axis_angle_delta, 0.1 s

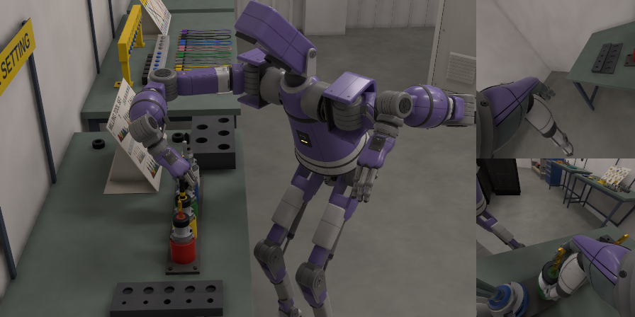R 468 -143 159, -34 -17 -92, -3 98 -17, 54, tips 15 12 124, 24 82 126, 6 81 125, -10 41 62. L 335 429 323, 0 0 -100, -99 -17 0, 96, tips 15 12 123, 21 -106 124, 4 -106 125, -13 -107 122. Base. Camera 1569 1148 1217, -62 -60 -50, -69 73 -1

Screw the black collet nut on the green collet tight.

right position: -0.1 0.1 -0.1; rotation: 0.00 0.00 1.00 28.0; gripper: 4.5; thumb: 0.0 0.5 0.0; index: 0.0 -0.5 0.0; middle: 0.0 -0.4 0.0; ring: 0.0 -0.2 0.4
left position: 0.0 0.0 -0.1; rotation: -0.92 0.37 -0.09 0.1
base: 0.0 0.0 0.0
